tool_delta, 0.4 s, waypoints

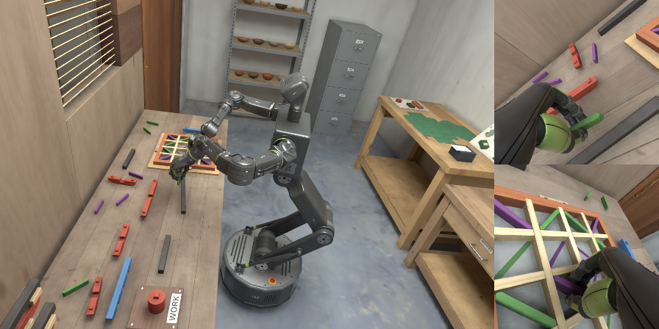R -158 950 1508, 1 100 4, -72 -2 69, 9, tips 15 35 125, 24 59 126, 6 59 126, -10 42 57, -22 41 52. L -183 890 1190, 0 100 0, 100 0 6, 6, tips 15 -37 125, 24 -57 126, 6 -58 125, -11 -42 57, -22 -41 52. Base. Camera 984, 8 54 83, 99 -14 0

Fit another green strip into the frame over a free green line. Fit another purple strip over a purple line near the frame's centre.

R500500495502491500507t500497500i500503500m500503500r500499503l501498503 L500500500500500500494t501491497i499504499m500503499r500500500l500500500 B500500500
